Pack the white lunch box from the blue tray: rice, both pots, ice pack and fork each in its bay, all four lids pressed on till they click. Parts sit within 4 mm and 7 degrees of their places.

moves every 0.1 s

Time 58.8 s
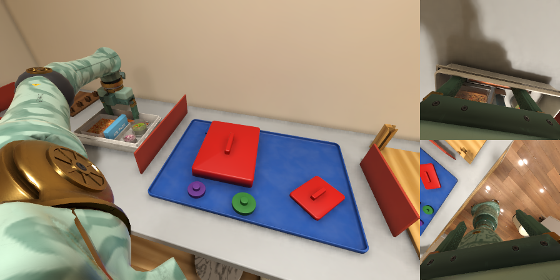C541 R586546247500600500562500422110e609504179 L421613414499600499597501476099e424548343 E552540

hold
L500497499
L500485500
L500470500
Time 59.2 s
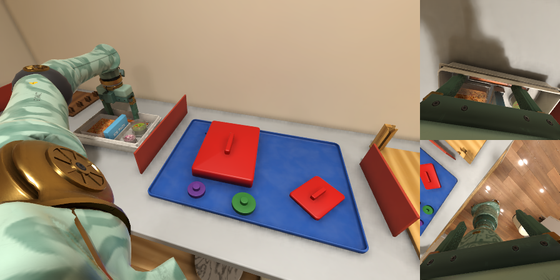C541 R586546247500600500562500422110e609504179 L421609414500600500597500476099e424547342 E552540

L500459499
L502456498
L508459495
L518466490500501499494
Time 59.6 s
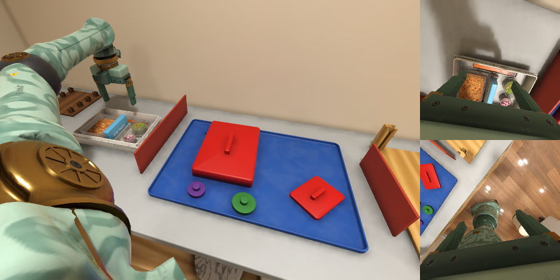C541 R586546247500600500562500422110e609504179 L423591413499600500597501476099e421541341 E552540

L530480483500504500500
L541492476500507500496e486479488
L547500472499508499500e489485489
L549501472499508499495
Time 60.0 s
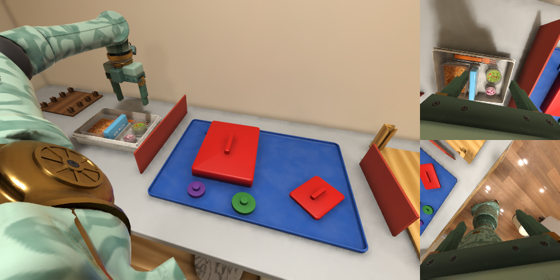C541 R586546247500600500562500422110e609504179 L440588403499600501594501467084e416532336 E552540

L550501471499507499500
L549501472499507499496
L549501472499507499500
L550501472499507499496
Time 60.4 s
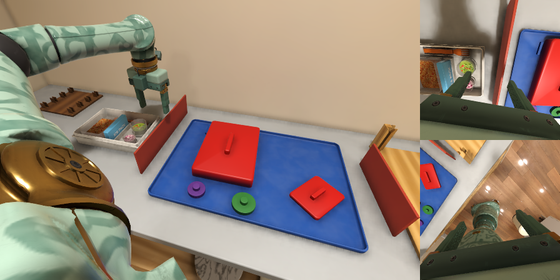C541 R586546247500600500562500422110e609504179 L461588392499600501590501457076e416530336 E552540

L549501472499507499500
L550501471499507499495
L550501471499508499500
L549501472499508500496
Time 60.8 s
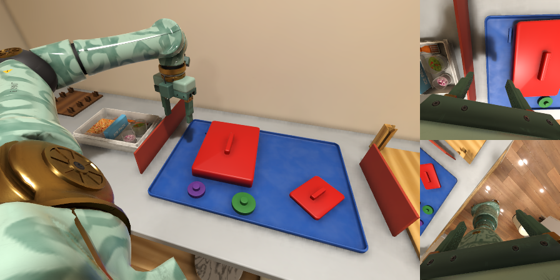C541 R586546247500600500562500422110e609504180 L482589381499600501585501448067e421539341 E552540

L549501472499507500500
L549500473499507500496
L549500473499507500500
L548500473500507500496
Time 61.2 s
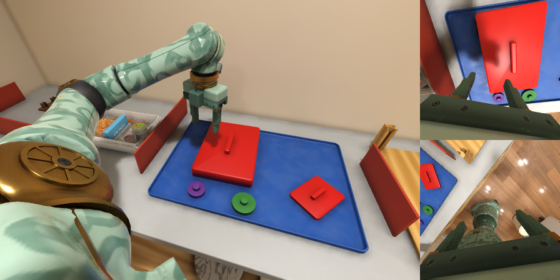C541 R586546247500600500562500422110e609504179 L503589370499600500580500439059e436556348 E552540

L549500472500507499500e540507512
L548499472500507499495e540501510
L548499472500507500500e542498509
L547500472500507500496e544497507
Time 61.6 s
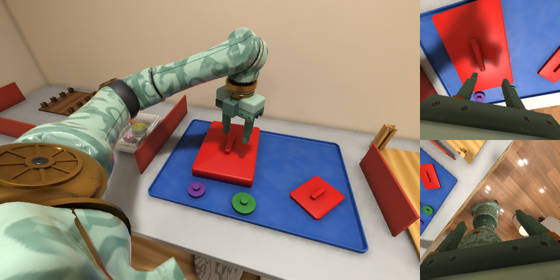C541 R586546247500600500562500422110e609503180 L524589358499600501573501432050e454557353 E552540

L548501472499507499500
L549500473499507499496e546497501
L548500473500507499500
L548500472500507499495
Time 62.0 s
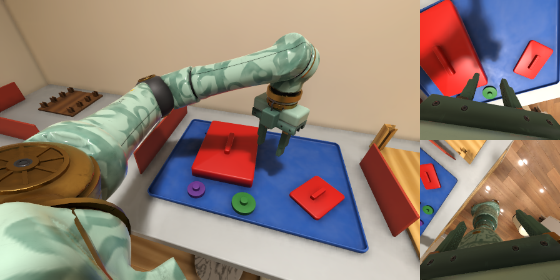C541 R586545247500600500562500422110e609503179 L545589347500600500565501424041e474556353 E552540

L548501472500507499500
L547500474500507500495e549503486
L545500475500508499500
L541503477499508499500
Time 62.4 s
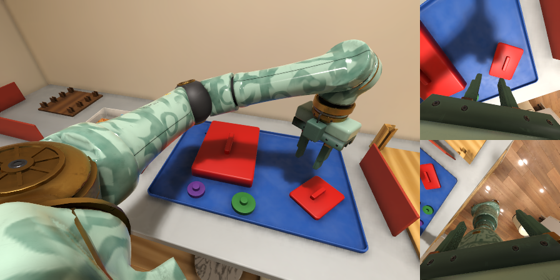C541 R585545247500600500562500422110e609503179 L564589336499600501556501417036e495556348 E552540

L534512480499506499500
L525521485500502499500
L514525492e511523487
L505523497
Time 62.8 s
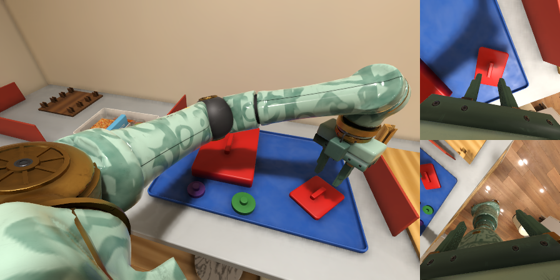C541 R586546247500600500562500422110e609504180 L574597331499600500554501416036e506561341 E552540

L500514500
hold
hold
hold
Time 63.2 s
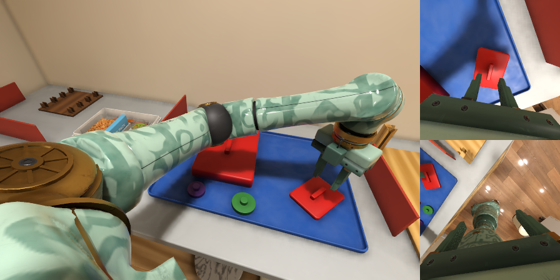C541 R586546247500600500562500422110e609504179 L574600331500600500554500416036e505565340 E552540

L499509500
L498518499
L498522499
L499521499500499500500
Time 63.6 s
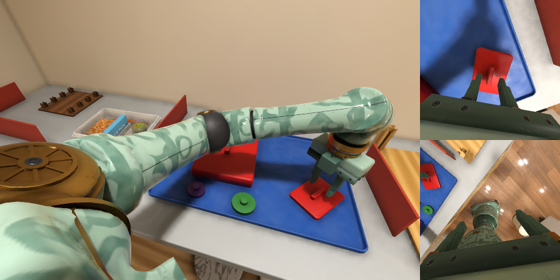C541 R586546247500600500562500422110e609504179 L573607331500600500554500416036e504569339 E552540

L500517499
L500514499
L499511500e498512495
L499509500e498511496
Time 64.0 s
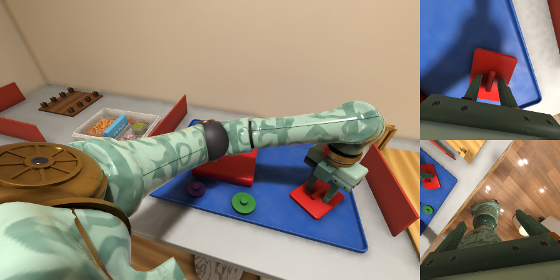C541 R586546247500600500562500422110e609504179 L573613331500600500555500416036e504574337 E552540

L500505500
hold
hold
L500502499
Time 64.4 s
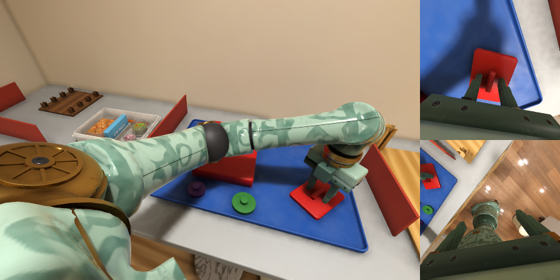C541 R586545247500600500562500422110e609504180 L574613331500600501555501416036e504574337 E552540

L500499499
hold
hold
hold
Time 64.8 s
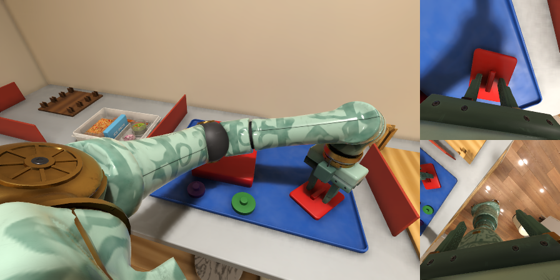C541 R585545247500600500562500422110e609504179 L574613331500600500555501416036e504574337 E552540

L499499500500500499464
hold
hold
hold
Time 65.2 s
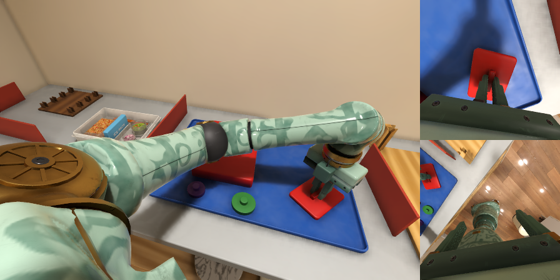C541 R585545247500600500562500422110e609503179 L573613331500600500555500416011e503574337 E552540

hold
hold
L500492500
L500477500
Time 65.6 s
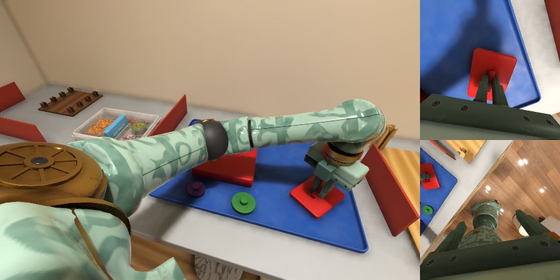C541 R585545247500600500562500422110e609504179 L573610331500600500554500416011e503574338 E552540

L499464499
L499457499
L496455501499500501500
L491455503
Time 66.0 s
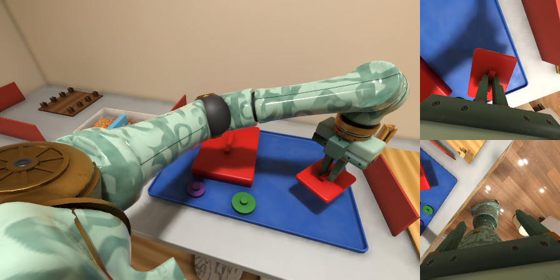C541 R585545247500600500562500422110e609503179 L572593331500600500555500416011e504561342 E552540

L480465508500499501500
L465482514500496500500
L454494519499493500500
L448499521499492501500
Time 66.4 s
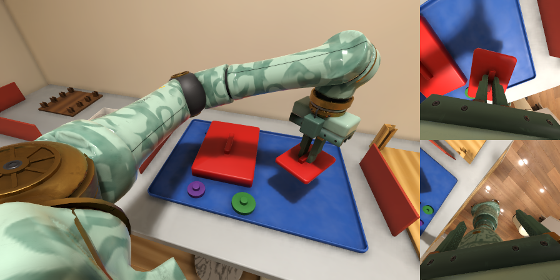C541 R586545247500600500562500422110e609504179 L557585337501600500560499420011e492552349 E552540

L447500521499493501500
L447500520500493501500
L447501520500493501500
L447501521500493501500
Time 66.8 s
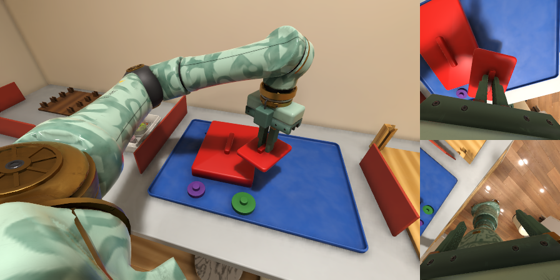C541 R586545247500600500562500422110e609504179 L535586346501600500568500427011e469551354 E552540

L447501522499493501500
L446501522499493501500e445498494
L447501521500493500500
L447501521500493500500
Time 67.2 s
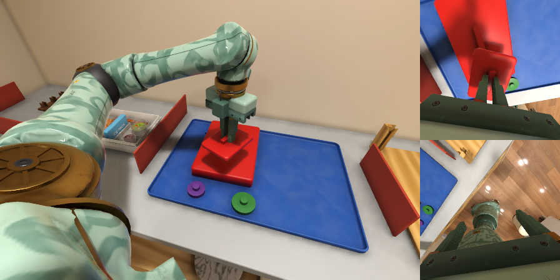C541 R585545247500600500562500422110e609503179 L513586355501600500575499434011e445549352 E552540

L446500521500493501500
L447500521500494501500
L448500522500493500500
L448500522501493500500
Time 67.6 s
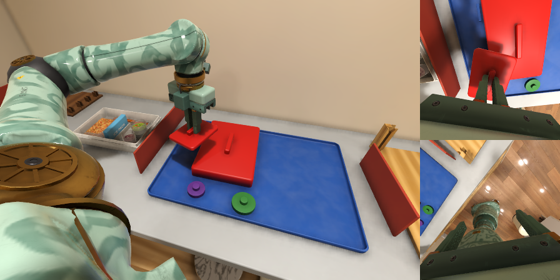C541 R585545247500600500562500422110e609503179 L490586364501600500581499442011e424543343 E552540

L448500521501493500500
L448500521500493501500
L447500521500493501500
L448500521501493500500
